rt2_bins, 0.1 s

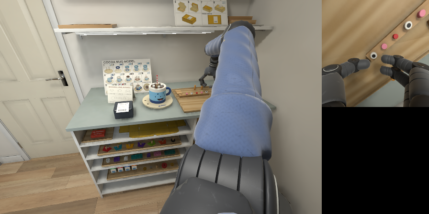R 307 -1227 78, 7 -2 -100, 99 -8 8, 24, tips 0 -24 159, 15 22 160, -15 22 160. Base. Head -60 32. Camera 98 -89 559, 43 -73 -53, -86 -51 0

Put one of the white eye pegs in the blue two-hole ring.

0 127 127 121 128 129 124 215 128 128 128 128 128 128 128 128 128 128 128 128 128 128
